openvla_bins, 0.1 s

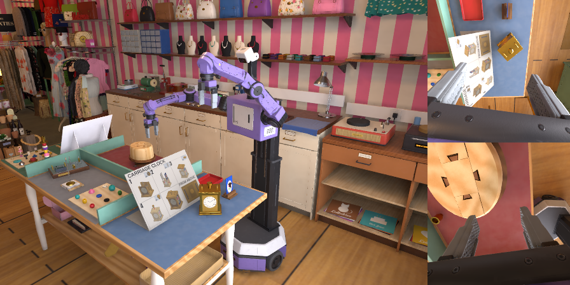R -441 -55 2239, 1 94 34, 64 -27 72, 65. L -31 -197 1593, 2 94 35, 62 26 -74, 94. Base. Camera 934, -2 -94 -35

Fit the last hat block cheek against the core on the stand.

140 121 120 128 128 128 176 128 128 128 128 128 128 255 128 128 128
